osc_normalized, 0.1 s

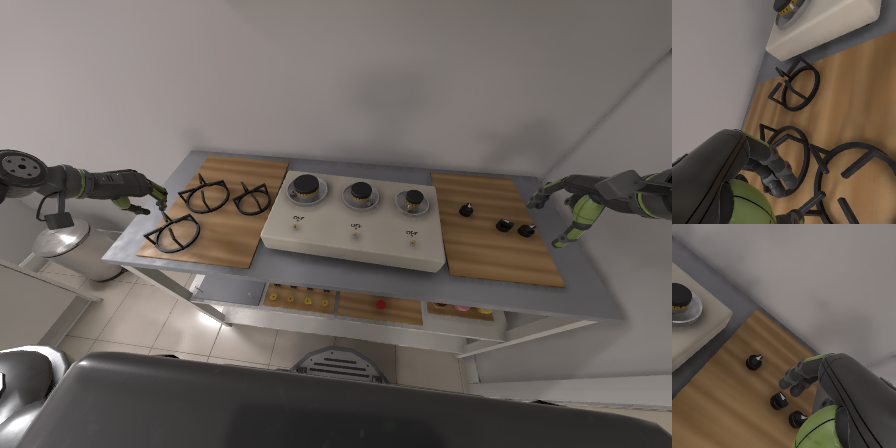R 397 -373 202, 0 1 -100, 100 0 0, 78, tips 15 0 125, 24 93 125, 7 94 125, -10 41 65, -22 39 59. L 423 521 105, 18 17 -97, -70 72 0, 18, tips 15 -30 124, 24 -64 125, 6 -63 125, -10 -40 66, -21 -39 59. Base. Camera 94 8 547, 59 6 -80, 10 -99 0

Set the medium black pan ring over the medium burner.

[0.000, 0.000, 0.000, 0.000, 0.000, 0.000, -0.64, 0.000, 0.000, 0.000, 0.000, 0.000, 0.000, 0.000, 0.000, 0.000, 0.000, 0.000, 0.000, 0.000, 0.000, 0.000, 0.002, -0.001, -0.053, 0.000, 0.000, 0.000, 0.63, 0.000, 0.000, 0.000, 0.000, 0.000, 0.000, 0.000, 0.000, 0.000, 0.000, 0.000, 0.000, 0.000, 0.000, 0.000, 0.000, 0.000, 0.000]
